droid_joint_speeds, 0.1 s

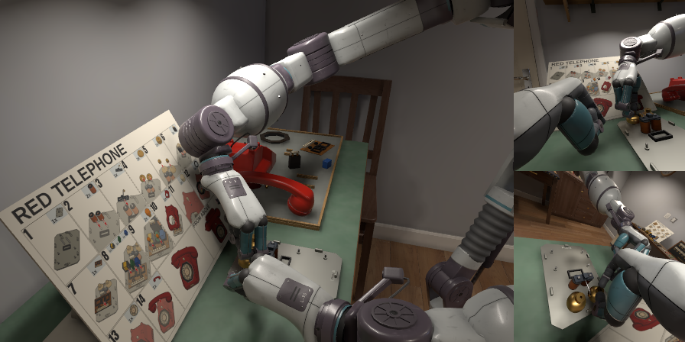R joints 77 27 -74 69 103 -64 -70, 746 -19 36, -1 5 -100, -14 99 6, 3, tips 24 41 133, 27 72 136, 9 55 80. L joints 49 37 -46 79 125 -29 -56, 773 83 55, 14 -71 -69, -70 42 -57, 0, tips 30 -53 101, 26 -59 153, 8 -54 93. Torso joints 523. Base. Camera 924 523 503, -31 -84 -44, -94 34 1

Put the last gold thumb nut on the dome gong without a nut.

[0.00, 0.00, 0.00, 0.00, 0.00, 0.00, 0.00, 0.95, -0.003, -0.023, 0.003, -0.002, 0.022, 0.003, 0.000, 0.000, 0.000, 0.00, 0.00, 0.00, 0.00, 0.00, 0.00, 0.00, 1.00, 0.000, 0.000, 0.000, 0.000, 0.000, 0.000, 0.000, 0.000, 0.000, 0.000, 0.000, 0.000, 0.00]
